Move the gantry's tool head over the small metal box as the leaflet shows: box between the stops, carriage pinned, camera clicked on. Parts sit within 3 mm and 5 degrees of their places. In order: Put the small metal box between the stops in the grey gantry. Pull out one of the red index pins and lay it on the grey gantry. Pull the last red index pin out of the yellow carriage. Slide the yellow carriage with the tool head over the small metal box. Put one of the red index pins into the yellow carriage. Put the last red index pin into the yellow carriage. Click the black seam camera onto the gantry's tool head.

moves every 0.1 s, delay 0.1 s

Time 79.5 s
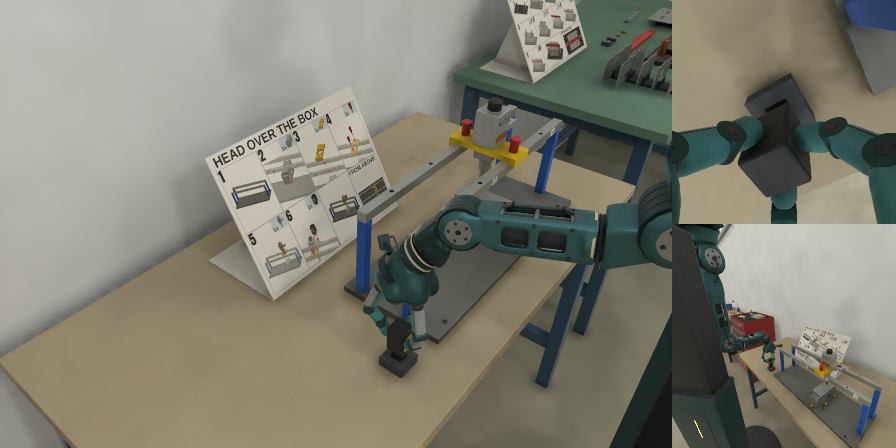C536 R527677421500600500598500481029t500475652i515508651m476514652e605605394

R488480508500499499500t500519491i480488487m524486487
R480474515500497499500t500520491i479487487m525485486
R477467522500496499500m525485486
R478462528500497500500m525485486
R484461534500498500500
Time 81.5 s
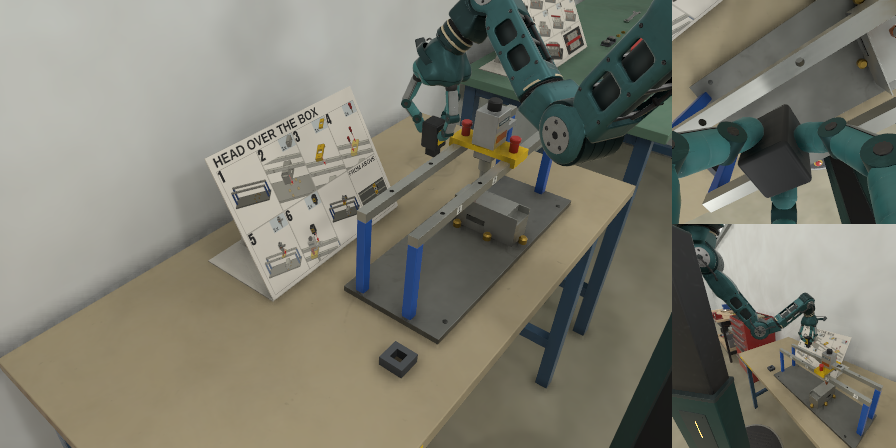C536 R549620498500600500597500477028t500476651i514508651m477514651e586592438

R528479544502502499500i481487488m525484486
R529479543502502500500i481487488m525484486
R530479542502501500500i481487488m525484486
R532480540503501500500i481487488m525484486
R536485537i481487488m525484486
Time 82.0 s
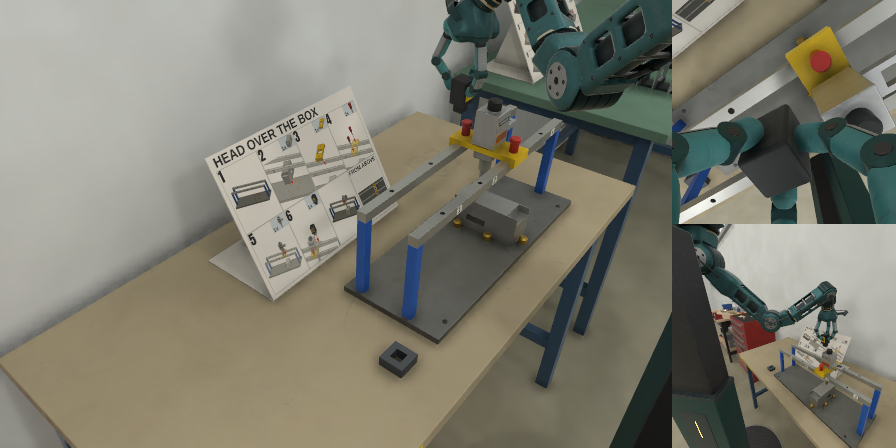C536 R566610520501600503597500474028t500476651i514508651m477514652e592580455

R540491533i481487488m525484486
R542501526500498500500i481487488m525484486
R541515515499496500500i481487488m525484485
R534524505498495500500i481487488m525484485
R523527499498496500500i481487488m525484485
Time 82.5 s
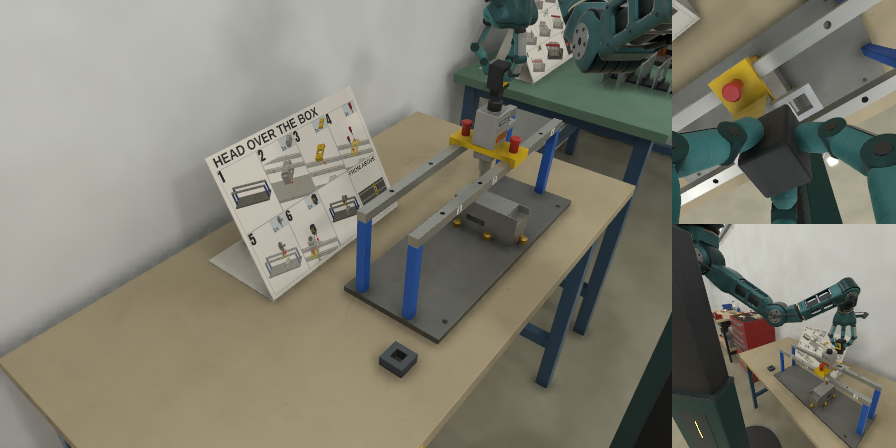C536 R587613531500600502598500478028t500476651i514508651m477514651e602572462

R512523497498497500500i481487488m525484485
R504517497i481487488m525483485
R501510499i482487488m525483485
R500506500i482487488m525483485
R500503500i482487488m525483485
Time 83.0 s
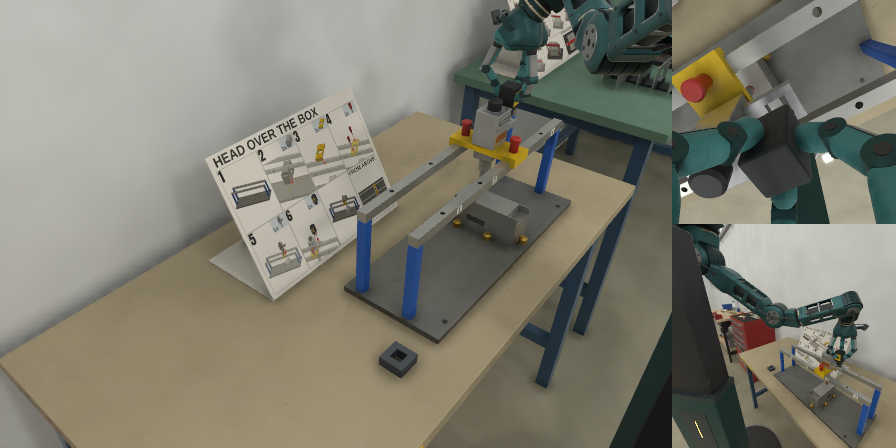C536 R590622530500600500598500481028t500476651i514508651m477513651e604573462

Ri482487488m525483485
Ri482487488m525483485
Ri482487488m525483485
Ri482487488m525483485
R500500500500500501500i482487488m525483485
R500501501498500502500i482487488m525483485
R500501502497500502500i482487489m525483485
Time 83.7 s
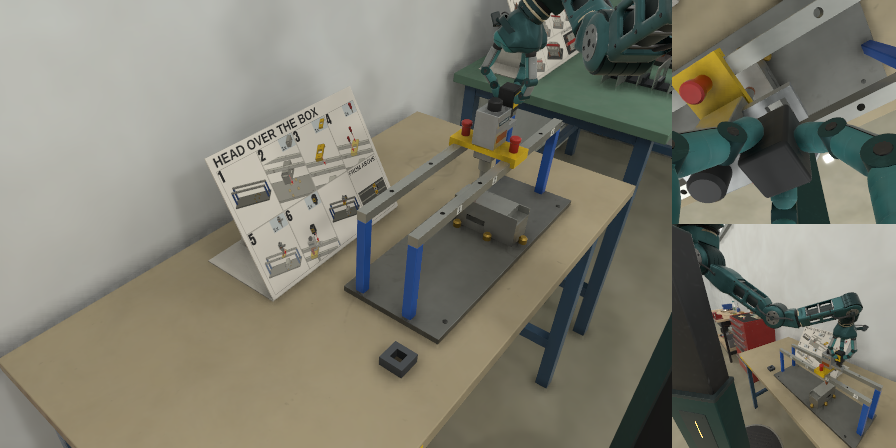C536 R589622531499600499598501481028t500476651i514508651m477513651e605572462

R500501503497500502500i482487489m525483485
R500502502t500521490i482487489m525483485
R500502501i482487488m525483485
R500502499i482487488m525483485
R500503499i482487488m525483485
